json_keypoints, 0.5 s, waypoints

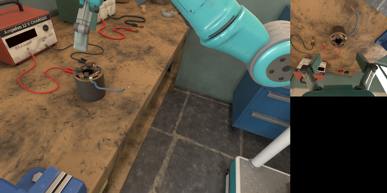R 1094 164 1049, 23 11 -97, -42 91 0, 96. Camera 846 454 1221, 22 -69 -69, -92 -37 8
{"arm": {"points": [1066.4, 151.3, 1165.3, 1118.9, 112.0, 1049.3, 1070.0, 216.8, 1049.3]}}

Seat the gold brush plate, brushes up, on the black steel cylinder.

{"done": true}
